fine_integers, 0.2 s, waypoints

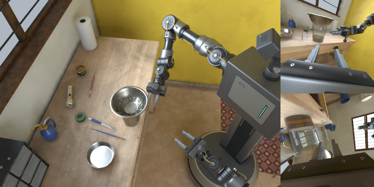R 453 -355 998, 80 56 -21, -58 82 0, 28. L 446 -104 988, 17 -98 -6, -99 -17 0, 50. Camera 875 263 2104, -30 -52 -80, -83 56 -6
45345,-35520,99751,-5430,17201,4434,2849,44645,-10409,98757,13808,-11603,13028,4982

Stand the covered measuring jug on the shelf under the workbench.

48052,-33727,98777,-5430,17211,4433,2849,44679,-10444,98777,13884,-11531,13136,4982
